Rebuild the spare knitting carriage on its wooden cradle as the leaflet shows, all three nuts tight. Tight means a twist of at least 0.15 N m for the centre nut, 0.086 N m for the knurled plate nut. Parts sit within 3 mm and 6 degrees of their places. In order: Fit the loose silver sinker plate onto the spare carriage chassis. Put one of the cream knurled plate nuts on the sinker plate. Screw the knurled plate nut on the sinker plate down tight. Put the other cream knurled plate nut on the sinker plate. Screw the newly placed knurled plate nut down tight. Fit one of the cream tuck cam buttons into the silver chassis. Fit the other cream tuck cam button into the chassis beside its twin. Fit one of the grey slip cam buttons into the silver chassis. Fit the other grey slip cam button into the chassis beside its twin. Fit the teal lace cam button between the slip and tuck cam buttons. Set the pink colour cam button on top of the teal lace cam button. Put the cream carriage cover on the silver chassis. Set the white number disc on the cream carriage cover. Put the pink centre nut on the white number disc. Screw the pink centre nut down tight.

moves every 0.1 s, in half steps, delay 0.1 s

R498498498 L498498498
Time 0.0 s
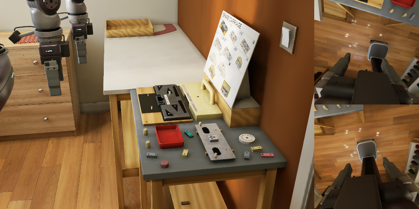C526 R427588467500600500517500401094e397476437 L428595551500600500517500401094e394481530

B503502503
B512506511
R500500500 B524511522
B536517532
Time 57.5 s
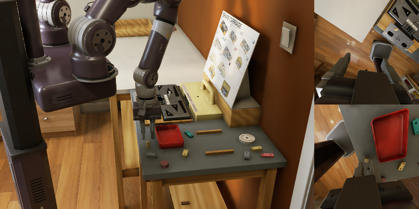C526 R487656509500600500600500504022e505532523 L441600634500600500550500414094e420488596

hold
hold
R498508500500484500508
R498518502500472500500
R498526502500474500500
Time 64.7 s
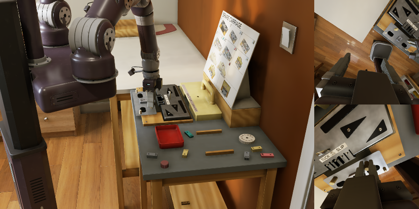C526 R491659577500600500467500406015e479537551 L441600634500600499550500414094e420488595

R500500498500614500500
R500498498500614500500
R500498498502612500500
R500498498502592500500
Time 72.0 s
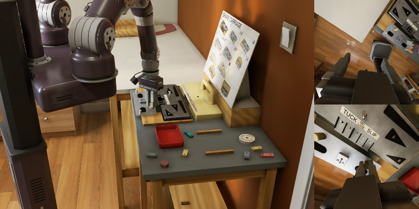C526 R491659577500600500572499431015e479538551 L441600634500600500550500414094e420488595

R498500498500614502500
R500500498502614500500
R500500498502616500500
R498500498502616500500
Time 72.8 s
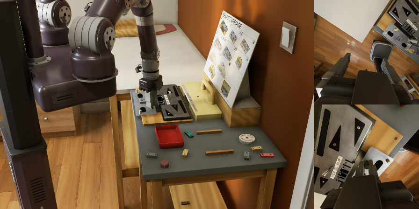C526 R491659577500600500424500434015e479538551 L441600634500600500550500414094e420488595

R500500498500602500500
R500498498502580500500
R500498498502552500500
R498498498500524500500
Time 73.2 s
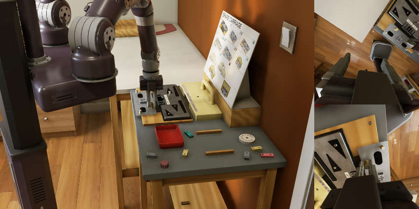C526 R491659577500600500400500500015e479538551 L441600634500600499550500414094e420488595

hold
hold
hold
R500498498500500500510
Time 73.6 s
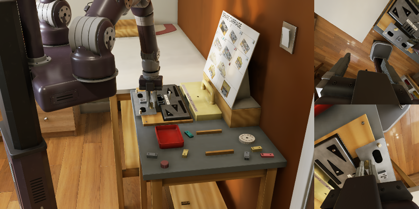C526 R491659577500600500401500511015e479538551 L441600634500600500550500414094e420488595

R500498498500500500507
hold
hold
R500500496500492500500
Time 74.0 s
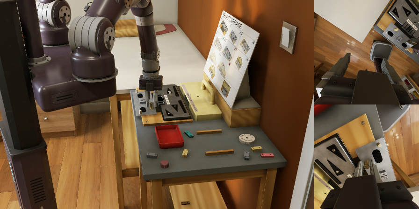C526 R491659577500600499401500511022e479538551 L441600634500600499550500414094e420488595

R500500498500478500500
R498498498500452500500
R498498498500418500500
R500498496500394500500
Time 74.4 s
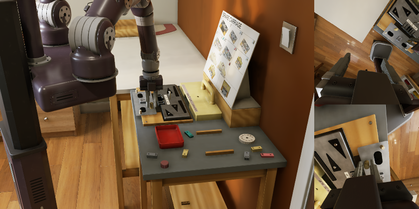C526 R491660577500600499401500486022e479538551 L441600634500600499550500414094e420488595

R500498498500388500500
R500498498500386500500
R500498498500386500500
R500498498500386500500
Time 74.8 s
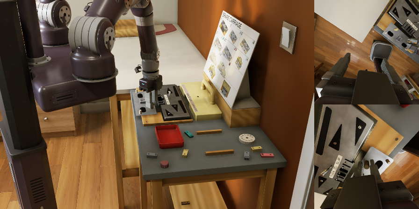C526 R491660577500600499442500419022e479538551 L441600634500600499550500414094e420488595

R500498498500384500500
R500498498500384500500
R500498498500386500500
R500498496500386500500
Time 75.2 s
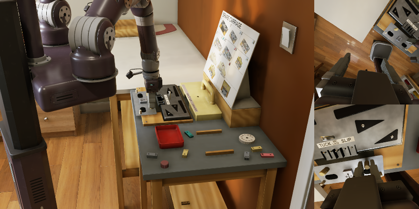C526 R491659577500600500521500402022e479538551 L441600634500600499550500414094e420488595

R498498496500386500500
R498498498500386500500
R500500498500386500500
R500500498500386500500
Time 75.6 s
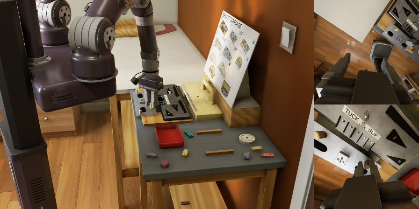C526 R491659577500600500586500449022e479538551 L441600634500600499550500414094e420488595

R500498496500386500500
R500498498500386498500
R500498498500386498500
R498498498500384500500
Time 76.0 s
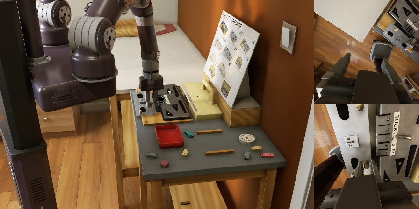C526 R491660577500600500592500539022e479538551 L441600634500600499550500414094e420488595

R500498498500384500500
R500498498500386500500
R500498498500386500500
R500498498500386500500
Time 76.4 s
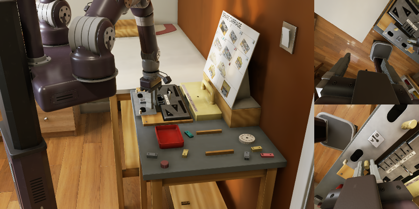C526 R491659577500600499543501590022e479538551 L441600634500600499550500414094e420488595

R500498498502386500500
R500498496502386500500e503496506 Le500502502
R500498496500386498500
R500500498500398498500
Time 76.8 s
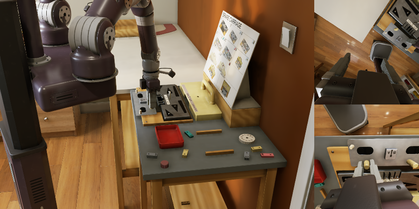C526 R491659577500600500462500593022e479538551 L441600634500600500550500414094e420488595

R498500498500420500500
R500498498500450500500
R500496498502478500500
R500498498502494500500
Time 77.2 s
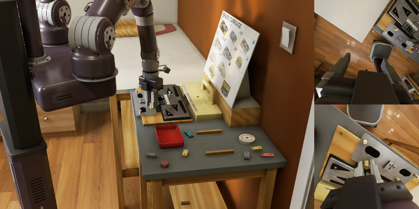C526 R491660577500600499422500563022e479538551 L441600634500600500550500414094e420488595

hold
hold
R500498498500500500489
hold
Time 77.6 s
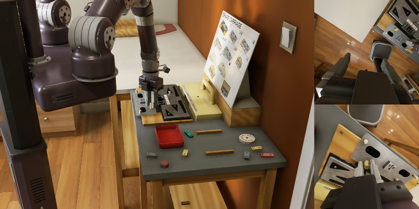C526 R491660577500600500421500562022e479538551 L441600634500600499550500414094e420488595

hold
R498498498500500500494
R498498498500508500500
R498498498500522500500
R500498498500548500500
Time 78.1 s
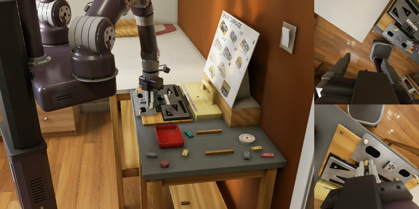C526 R491660577500600500423500563015e479538551 L441600634500600500550500414094e420488595

R500498498500582500500
R500498498500606500500
R498498498500614500500
R498498498500614500500
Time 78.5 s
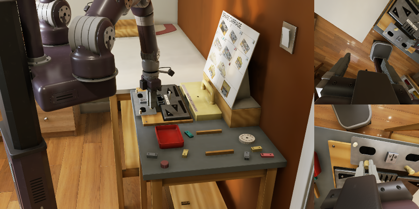C526 R491660577500600500475500597015e479538551 L441600634500600499550500414094e420488595

R498498498500614502500
R498498498500614502500
R498498498500614500500
R500498498500614500500
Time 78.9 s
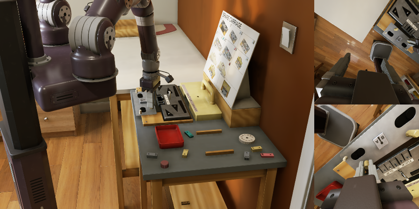C526 R491660577500600500546500589015e479538551 L441600634500600500550500414094e420488595

R498498498500614500500
R498498498502614500500
R498498498502616500500
R498498498502614502500
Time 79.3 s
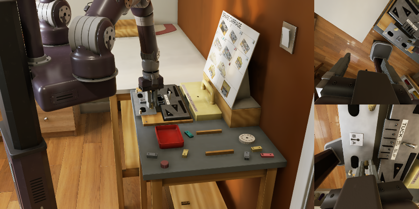C526 R491660577500600499596500527015e479538551 L441600634500600499550500414094e420488595

R498498498500614502500
R500498498500614502500
R500498498500614500500
R500498498500614500500
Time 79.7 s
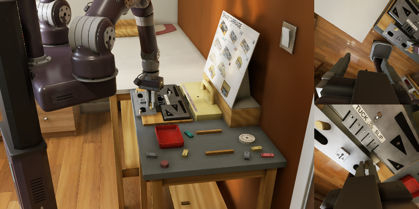C526 R491660577500600500585500447015e479538551 L441600634500600499550500414094e420488595

R498498498502616500500
R498498498502616500500
R498498498502614500500
R498498498500612502500
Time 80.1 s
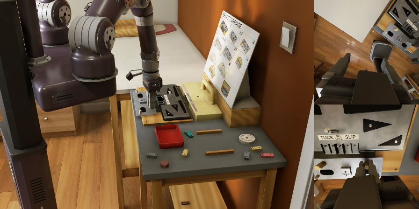C526 R491660577500600500517500401015e479538551 L441600634500600500550500414094e420488595

R498498498502614502500
R500498498502614500500
R500498498500614500500
R500498498500614500500
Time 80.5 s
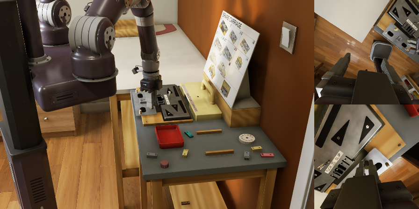C526 R491660577500600500439500420015e479538551 L441600634500600499550500414094e420488595

R500498498500616500500
R500498498500602500500
R498498498502580500500
R498496498502552500500
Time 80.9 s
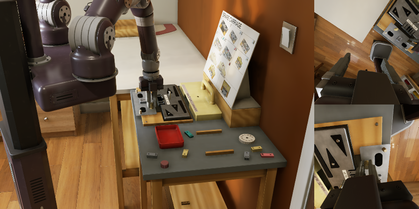C526 R491660577500600499401500488015e479538551 L441600634500600500550500414094e420488595

R498496498500524500500
hold
hold
R500496498500498500510
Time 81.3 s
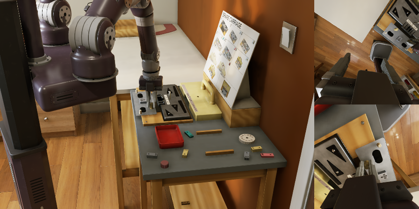C526 R491660577500600500401500512015e479538551 L441600634500600499550500414094e420488595

R500496498500498500507
hold
hold
R500500496500498500500
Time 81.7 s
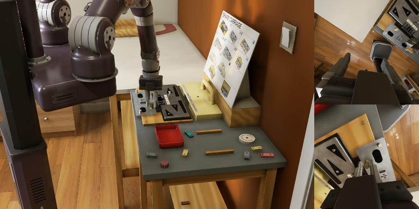C526 R491659577500600499401500511022e479538551 L441600634500600499550500414094e420488595

R500500496500488500500
R498498498500470500500
R498498498500438500500
R500498498502408500500
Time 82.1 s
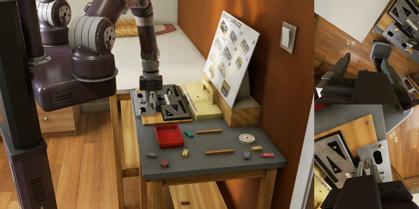C526 R491660577500600499400500495022e479538551 L441600634500600499550500414094e420488595

R500498498500394500500
R500498496500392500500
R500500496500392500500e503498506 Le500502502
R500500498500392500500
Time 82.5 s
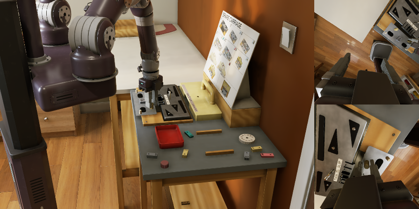C526 R491660577500600500430500428022e479538551 L441600634500600499550500414094e420488595

R500498498500392500500
R500498498500392500500
R500498498500390500500
R498498498500390500500
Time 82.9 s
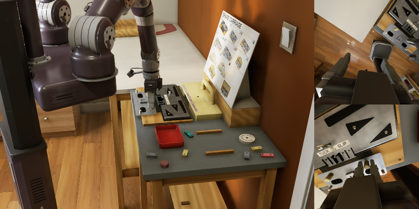C526 R491660577500600500501500400022e479538551 L441600634500600499550500414094e420488595

R498498498500392500500
R500498498500392500500
R500498498500392500500
R500498496500396500500
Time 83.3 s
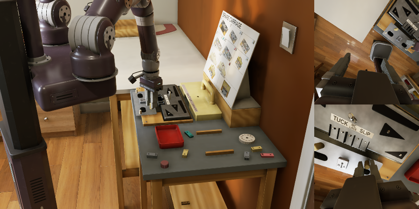C526 R491660577500600500572500431022e479538551 L441600634500600499550500414094e420488595

R500498496500414500500
R500498498500436498500
R500498498500464498500
hold
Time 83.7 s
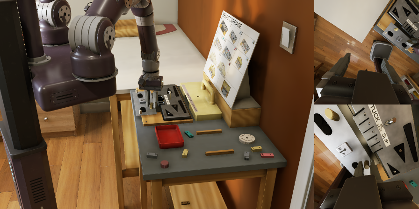C526 R491660577500600500598500480022e479538551 L441600634500600499550500414094e420488595

hold
hold
R500498498500502500485
hold
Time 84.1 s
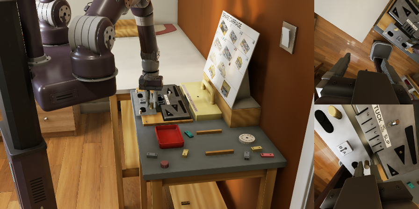C526 R491660577500600499598500482018e479538551 L441600634500600499550500414094e420488595

hold
hold
R498498498502506500500
R498498498502520502500
R498498498500550502500
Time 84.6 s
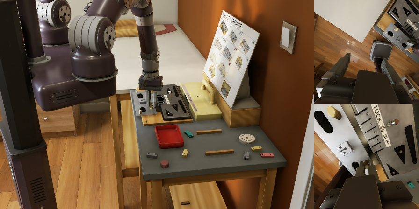C526 R491660577500600500598500480015e479538551 L441600634500600499550500414094e420488595

R500498498500584500500
R500498498500606500500
R500498498500616500500
R500498498502618500500
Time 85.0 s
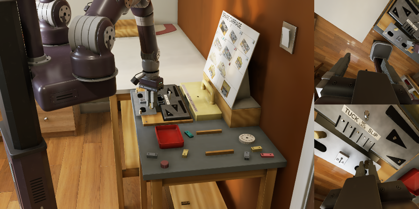C526 R491660577500600500574500433015e479538551 L441600634500600499550500414094e420488595

R500498498502618500500
R500498498500616500500
R500498498500616502500
R500498498502616500500
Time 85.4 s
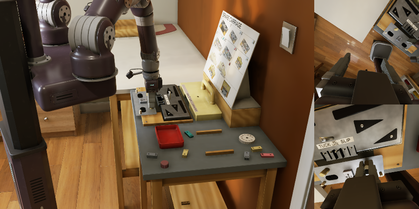C526 R491660577500600499499499400015e479538551 L441600634500600499550500414094e420488595

R500498498502616500500
R500498498500618500500
R500498498500618500500
R500498498500604500500
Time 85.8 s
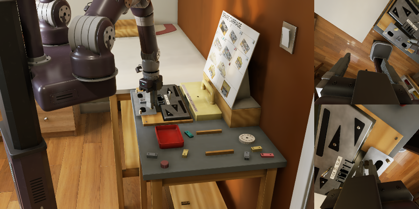C526 R491660577500600499424499435015e479538551 L441600634500600499550500414094e420488595

R500498498502582500500
R500498498500552500500
R500498498500524500500
hold
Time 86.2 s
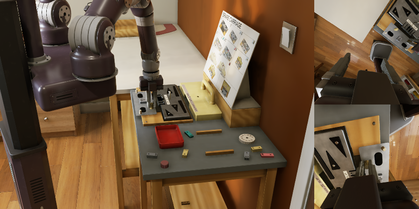C526 R491660577500600500401500489015e479538551 L441600634500600499550500414094e420488595

hold
R500498498500512500500
R500498498500524500500
R500498498500526500500
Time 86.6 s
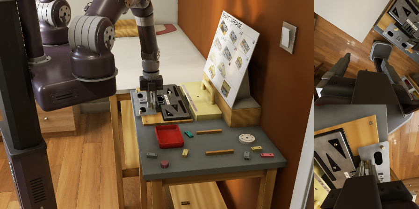C526 R491660577500600500400500495015e479538551 L441600634500600499550500414094e420488595

R500498498500518500500
hold
R500498498500502500500
hold
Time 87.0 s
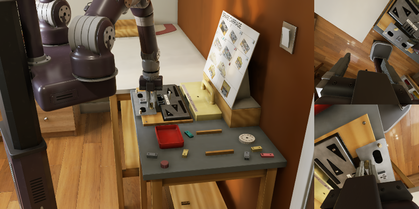C526 R491660577500600500400500509015e479538551 L441600634500600499550500414094e420488595

hold
R498498498500500500510
R498498498500500500507
hold
hold
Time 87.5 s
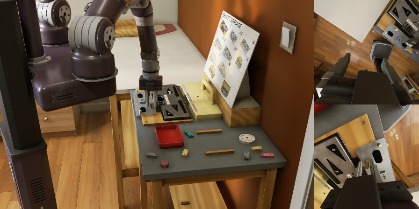C526 R491660577500600500400500509022e479538551 L441600634500600499550500414094e420488595

R500498496500498500500
R500498496500486500500
R500498498502468500500
R500498498502434500500
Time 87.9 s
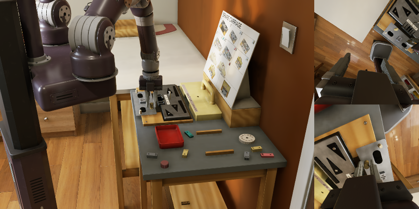C526 R491660577500600499400500502022e479538551 L441600634500600499550500414094e420488595

R500498498500402500500
R500498498500386500500
R500500496500382500500
R500500496500380500500
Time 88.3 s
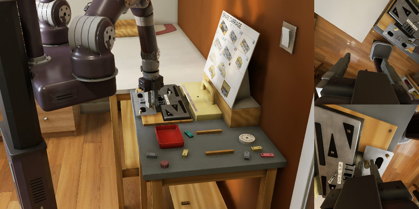C526 R491659577500600500422500437022e479538551 L441600634500600499550500414094e420488595

R500498498500382500500
R498498498500382500500e501498508 Le500502502
R498498498500382498500
R500498498500382498500
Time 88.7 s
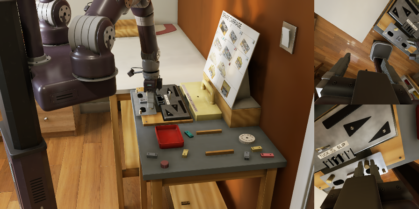C526 R491660577500600500497500400022e479538551 L441600634500600500550500414094e420488595

R500498498500382500500
R500498498500382500500
R500498498500382500500
R500498498500382500500
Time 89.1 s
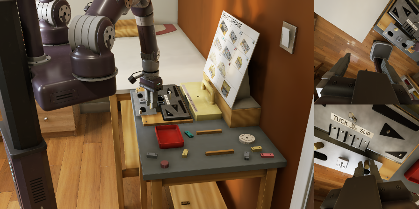C526 R491660577500600500574500432022e479538551 L441600634500600499550500414094e420488595

R500498498500382500500
R500498496500382500500
R500498496500382498500
R500500496500382498500
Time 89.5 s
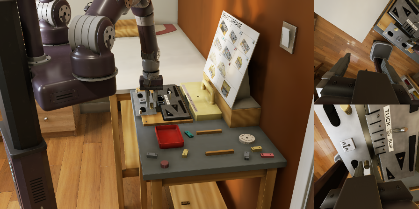C526 R491659577500600500599500511022e480538551 L441600634500600499550500414094e420488595

R498500498500382500500
R500498498500382500500
R500498498500382500500
R500498498500382500500
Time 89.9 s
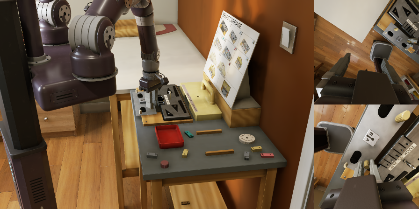C526 R491660577500600500557500582022e479538551 L441600634500600499550500414094e420488595

R500498498500380500500
R500498498502382500500
R500498498502386500500
R500498498500406498500
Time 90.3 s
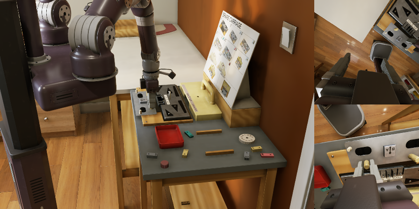C526 R491660577499600500466500594022e480538551 L441600634500600499550500414094e420488595

R500498498500432498500
R498498498500462500500
hold
hold
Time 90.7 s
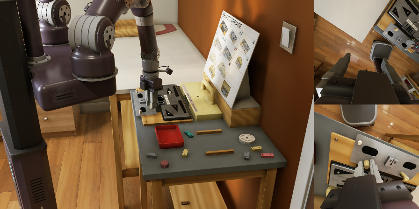C526 R491660577500600499437500578022e479538551 L441600634500600499550500414094e420488595

hold
R500498496500500500486
hold
hold
hold
